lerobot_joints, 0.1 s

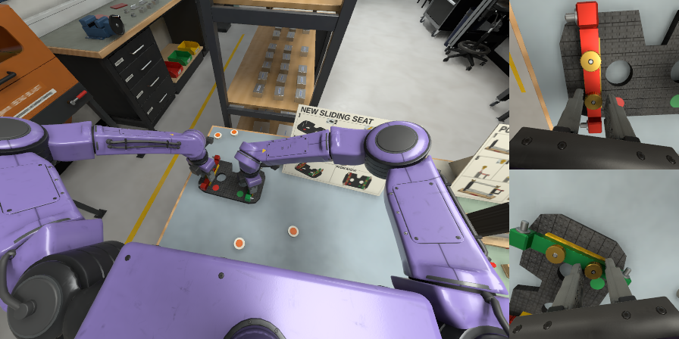R joints 98 0 61 89 80 72 123, 418 74 54, 0 0 -100, -86 -51 0, 34. L joints 111 56 44 114 -72 -69 -127, 438 262 53, 0 0 -100, -34 -94 0, 34. Torso joints 824. Base. Head 9 58. Camera 118 11 675, 52 8 -85, 16 -99 0
{"right_j1.pos": 98.4, "right_j2.pos": -0.3, "right_j3.pos": 61.0, "right_j4.pos": 88.6, "right_j5.pos": 80.3, "right_j6.pos": 72.2, "right_j7.pos": 123.0, "right_grip.pos": 37, "left_j1.pos": 111.0, "left_j2.pos": 56.3, "left_j3.pos": 43.6, "left_j4.pos": 114.3, "left_j5.pos": -71.5, "left_j6.pos": -69.5, "left_j7.pos": -127.3, "left_grip.pos": 36, "t1.pos": 824.0, "forward.pos": 0.0, "left.pos": 0.0, "turn_left.pos": 0.0, "pan.pos": 9.0, "tilt.pos": 58.1}

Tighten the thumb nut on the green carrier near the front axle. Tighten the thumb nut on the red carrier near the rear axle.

{"right_j1.pos": 99.4, "right_j2.pos": -0.9, "right_j3.pos": 59.8, "right_j4.pos": 88.4, "right_j5.pos": 82.3, "right_j6.pos": 70.9, "right_j7.pos": 87.0, "right_grip.pos": 37, "left_j1.pos": 113.9, "left_j2.pos": 54.4, "left_j3.pos": 39.9, "left_j4.pos": 114.3, "left_j5.pos": -70.9, "left_j6.pos": -66.7, "left_j7.pos": -92.1, "left_grip.pos": 36, "t1.pos": 824.1, "forward.pos": 0.0, "left.pos": 0.0, "turn_left.pos": 0.0, "pan.pos": 9.0, "tilt.pos": 58.1}
